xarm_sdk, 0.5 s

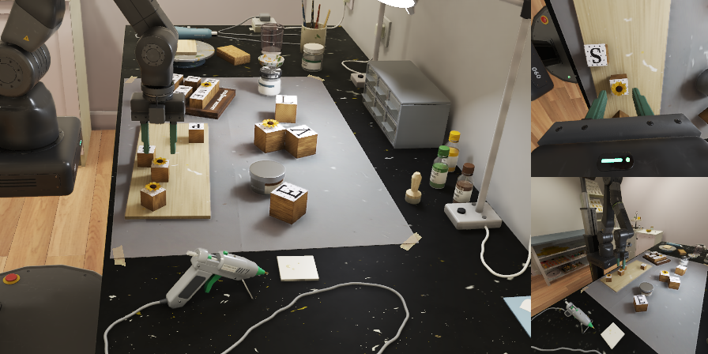R 365 -128 87, 0 0 -100, 100 -8 0, 46. Base. Camera 371 -1443 764, 15 86 -49, 99 -15 5
arm.set_servo_cartesian([364.6, -127.5, 86.8, 179.9, 0.1, 85.1])
arm.set_gripper_position(356)
base.move(0.0, 0.0, 0.0)

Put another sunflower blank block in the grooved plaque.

arm.set_servo_cartesian([364.5, -127.3, 52.2, 179.9, 0.1, 85.1])
base.move(-0.2, 0.2, 0.0)
